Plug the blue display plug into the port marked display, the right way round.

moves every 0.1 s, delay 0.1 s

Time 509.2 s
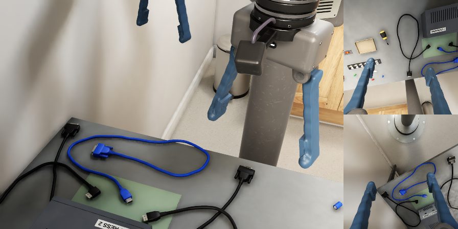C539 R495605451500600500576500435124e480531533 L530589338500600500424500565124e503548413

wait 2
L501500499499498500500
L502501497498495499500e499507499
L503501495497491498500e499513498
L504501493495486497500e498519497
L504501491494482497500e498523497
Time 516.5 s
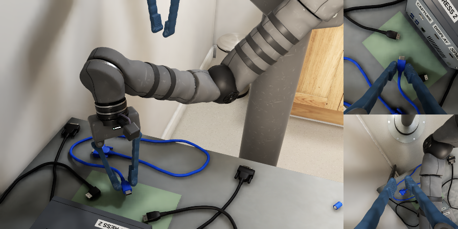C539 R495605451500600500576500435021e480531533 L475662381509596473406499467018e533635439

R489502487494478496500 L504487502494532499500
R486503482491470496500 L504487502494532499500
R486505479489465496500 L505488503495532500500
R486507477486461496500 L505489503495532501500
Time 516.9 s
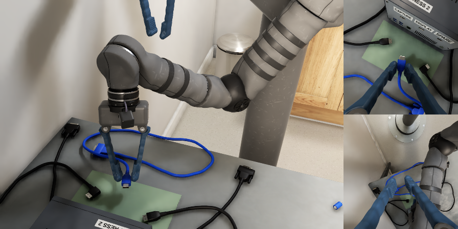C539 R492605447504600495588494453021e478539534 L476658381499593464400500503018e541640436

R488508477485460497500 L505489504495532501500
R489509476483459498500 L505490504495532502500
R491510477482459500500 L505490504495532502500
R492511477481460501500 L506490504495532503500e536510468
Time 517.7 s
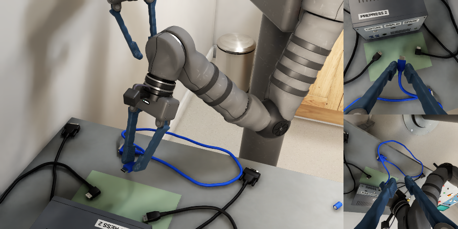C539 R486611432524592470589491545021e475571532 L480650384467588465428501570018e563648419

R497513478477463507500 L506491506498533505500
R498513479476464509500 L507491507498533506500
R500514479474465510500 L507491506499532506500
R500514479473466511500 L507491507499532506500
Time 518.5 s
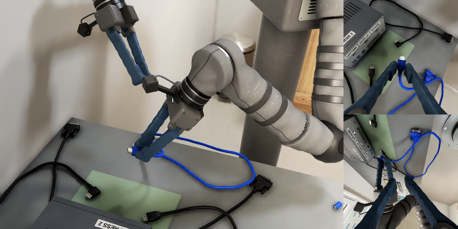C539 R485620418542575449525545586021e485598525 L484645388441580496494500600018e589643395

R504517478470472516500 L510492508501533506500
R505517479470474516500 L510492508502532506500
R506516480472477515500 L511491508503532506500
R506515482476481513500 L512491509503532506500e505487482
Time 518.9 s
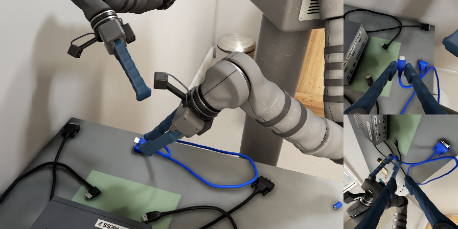C539 R486625410548564440488573568021e492607520 L487642391438576520531500595018e596640390

R506514484482487510500 L513491509504533505500e501486481
R506513486488492507500 L513491509504532505500
R506512487493496504500 L513493508504528504500
R506511490 L511494507503523503500
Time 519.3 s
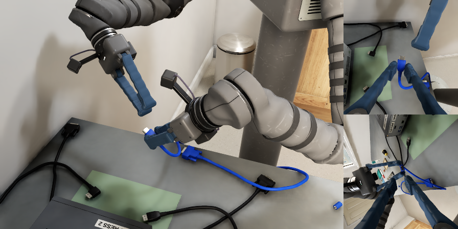C539 R488630405553555435468583545021e498611516 L491639394446571545563500577018e596635384

R505507493 L507495505502515502500
hold
L502499501
hold
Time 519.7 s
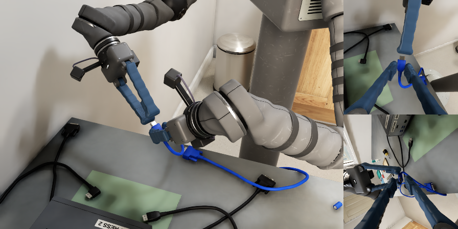C539 R490632402553554435466584542021e500612514 L494637396454568557578500563018e596631379

hold
hold
hold
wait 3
R499499500504504495500 L499499499
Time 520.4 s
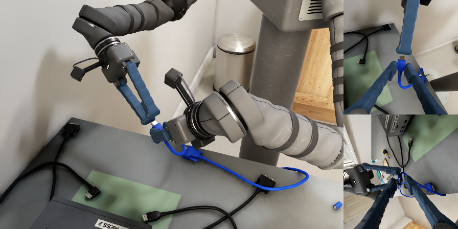C539 R490633402553554435466584542021e500612514 L495637396454568557578500562018e596631379

R499497500509509489500 L499498499
R498496499516517481500 L499497499
R498495499521522474500 L499496499499501499500
R498494498525528467500 L499494499
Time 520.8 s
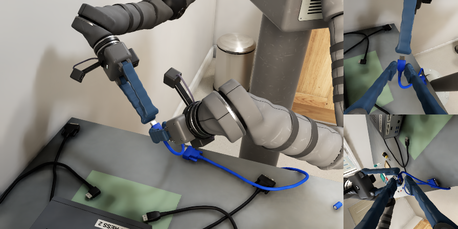C539 R489632402552555435483582555021e499611514 L494637395454568557578500562018e595631379

R498493498528532461500 L498493497498502499500
R498492498531535458500 L498491497
R497491498532536455500 L497490497498502499500
R497491498533537453500 L497490497498502498500e492490490
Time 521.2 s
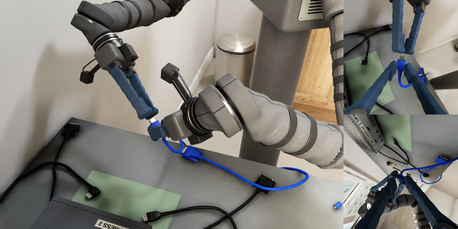C539 R488629401552553433547548574021e496609516 L493634395456570557579500561018e594627375

R497490497533537452500 L497489496498502498500
R497490497533537451500 L497489496498502498500
R496490497533537451500 L497489496498502499500
R497490498533536451500 L497489497498502499500
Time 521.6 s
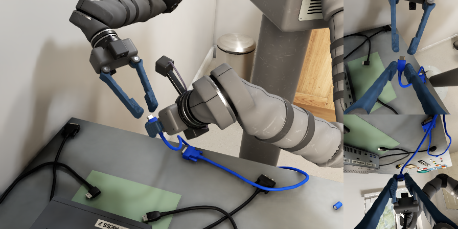C539 R487626400551550430585485551021e493607518 L492630393459572556580500559018e591624371

R497490497533535451500 L497490497498502499500
R498491497532534452500 L497490497498502499500
R497492498531532453500 L497492497
R497493499528530456500 L498493497498501499500
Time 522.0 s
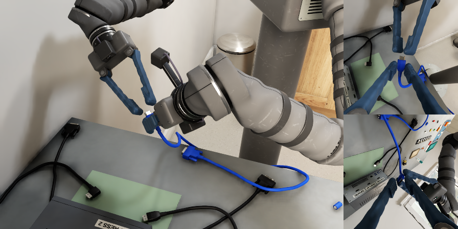C539 R486623399550549429575434508021e491604519 L491628392461573556582500558018e589621369

R498494499525526461500 L498494498499501499500
R499495499521521468500 L499495499499501499500
R499496499516516476500 L499497499
R499499499510510485500
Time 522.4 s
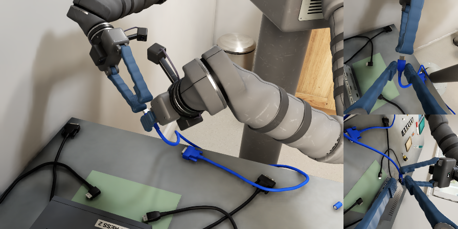C539 R486621399550547428534412466021e488601521 L491626392462574555582500557018e588617366

hold
R500500500 L500499500
hold
hold
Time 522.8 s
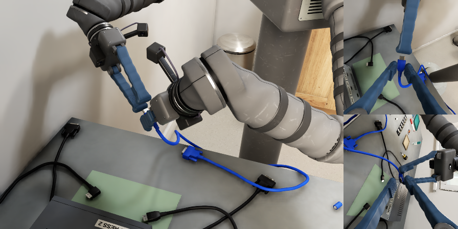C539 R486621399550547427526412461021e488601521 L491625392462574555582500557018e588617366

hold
hold
hold
hold
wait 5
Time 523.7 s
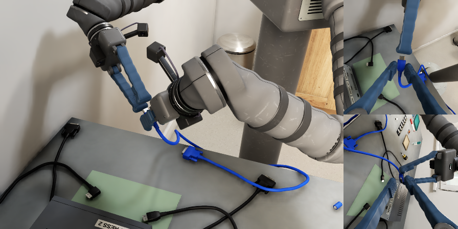C539 R486621399550547427527412461021e488601521 L491625392462574555582500557018e588617366

hold
R503502496
R506505492
R507507489
R506506490
R504504493
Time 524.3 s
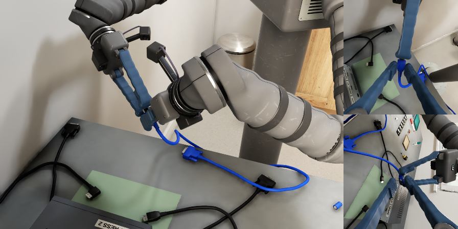C539 R487622396550547428527412461021e489601519 L491625392462574555582500557018e588617366

hold
hold
R500501500500500501480
hold
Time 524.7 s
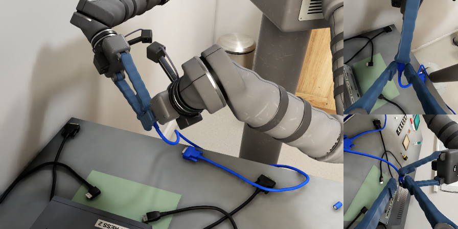C539 R488623395550547427527412461021e490601518 L491625392462574555582500557018e588617366

hold
hold
hold
R500500500
